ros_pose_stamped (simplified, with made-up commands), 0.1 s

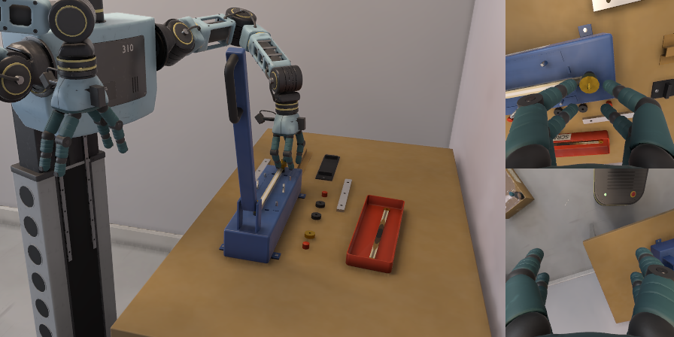R 329 -261 305, 0 0 -100, 0 100 0, 112, tips 19 -66 131, 19 66 131, -19 66 131, -19 -66 131. L 358 370 102, 9 1 -100, -13 99 0, 32, tips 19 24 131, 19 -24 131, -19 -24 131, -19 23 131. Base. Camera 1034 -813 640, -51 77 -38, 82 57 3
right_pose: {position: {x: 0.3290, y: -0.2611, z: 0.3046}, orientation: {x: 0.000, y: -1.000, z: 0.000, w: 0.001}}
right_gripper: {position: 0.1117}
right_thumb: {thumb_x: 0.0186, thumb_y: -0.0658, thumb_z: 0.1312}
right_index: {index_x: 0.0186, index_y: 0.0657, index_z: 0.1312}
right_middle: {middle_x: -0.0186, middle_y: 0.0657, middle_z: 0.1312}
right_ring: {ring_x: -0.0186, ring_y: -0.0657, ring_z: 0.1312}
left_pose: {position: {x: 0.3578, y: 0.3702, z: 0.1023}, orientation: {x: -0.065, y: 0.997, z: 0.003, w: 0.044}}
left_gripper: {position: 0.0318}
left_thumb: {thumb_x: 0.0185, thumb_y: 0.0240, thumb_z: 0.1312}
left_index: {index_x: 0.0186, index_y: -0.0240, index_z: 0.1315}
left_middle: {middle_x: -0.0186, middle_y: -0.0237, middle_z: 0.1307}
left_ring: {ring_x: -0.0186, ring_y: 0.0232, ring_z: 0.1312}
base: {forward: 0.0000, left: 0.0000, turn_left: 0.000}

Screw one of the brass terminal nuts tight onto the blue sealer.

left_pose: {position: {x: 0.3543, y: 0.3799, z: 0.0997}, orientation: {x: -0.345, y: 0.937, z: 0.016, w: 0.041}}
left_gripper: {position: 0.0314}
left_thumb: {thumb_x: 0.0185, thumb_y: 0.0238, thumb_z: 0.1311}
left_index: {index_x: 0.0186, index_y: -0.0238, index_z: 0.1314}
left_middle: {middle_x: -0.0186, middle_y: -0.0231, middle_z: 0.1306}
left_ring: {ring_x: -0.0186, ring_y: 0.0235, ring_z: 0.1312}
